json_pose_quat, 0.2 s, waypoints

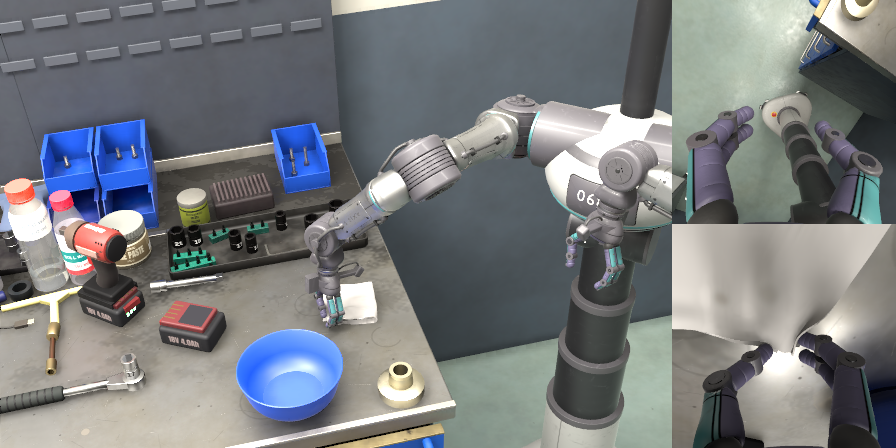R 332 -392 13, 14 1 -99, 43 90 7, 18, tips 0 -14 95, 8 15 96, -8 16 96. L 260 30 232, 23 -13 -97, -35 -94 5, 45, tips 0 29 96, 8 -27 97, -8 -28 97. Camera 1176 256 985, -66 -48 -58, -55 83 -7
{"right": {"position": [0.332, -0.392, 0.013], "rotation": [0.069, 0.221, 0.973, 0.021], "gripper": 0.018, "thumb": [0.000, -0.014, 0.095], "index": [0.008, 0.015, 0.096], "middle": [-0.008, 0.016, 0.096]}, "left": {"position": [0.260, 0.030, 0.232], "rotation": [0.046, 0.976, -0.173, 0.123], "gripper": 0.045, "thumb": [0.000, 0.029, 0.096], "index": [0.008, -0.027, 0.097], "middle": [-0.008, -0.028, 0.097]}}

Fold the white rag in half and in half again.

{"right": {"position": [0.331, -0.394, 0.011], "gripper": 0.000, "thumb": [0.000, 0.002, 0.088], "index": [0.008, 0.001, 0.091], "middle": [-0.008, 0.003, 0.092]}, "left": {"middle": [-0.008, -0.029, 0.097]}}
